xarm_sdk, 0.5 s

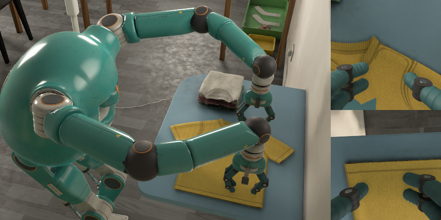R 631 -181 50, -1 0 -100, -100 0 1, 43, tips 0 -31 145, 12 29 146, -12 29 146. L 633 103 53, 1 0 -100, 100 -1 1, 44, tips 0 31 145, 12 -30 147, -12 -30 147. Base. Camera 596 -920 976, -20 72 -66, 97 26 0
right.set_servo_cartesian([631.5, -181.5, 49.7, 179.4, -0.2, -90.2])
right.set_gripper_position(291)
right.move_thumb(0.0, -30.9, 145.0)
right.move_index(11.5, 29.4, 146.2)
right.move_middle(-11.5, 29.4, 146.2)
left.set_servo_cartesian([633.2, 103.3, 52.9, 179.6, -0.1, 89.7])
left.set_gripper_position(296)
left.move_thumb(0.0, 31.4, 145.4)
left.move_index(11.5, -29.6, 146.5)
left.move_middle(-11.5, -29.6, 146.5)
base.move(0.0, 0.0, 0.0)

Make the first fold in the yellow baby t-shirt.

right.set_servo_cartesian([632.0, -180.4, 29.9, 179.6, -0.2, -90.4])
right.set_gripper_position(293)
right.move_thumb(0.0, -31.9, 145.2)
right.move_index(11.5, 29.6, 146.3)
right.move_middle(-11.5, 29.6, 146.3)
left.set_servo_cartesian([633.7, 104.9, 32.8, 179.6, 0.0, 89.5])
left.move_thumb(0.0, 30.9, 145.2)
left.move_index(11.5, -29.9, 146.6)
left.move_middle(-11.5, -29.9, 146.6)
base.move(-0.1, 0.0, 0.0)
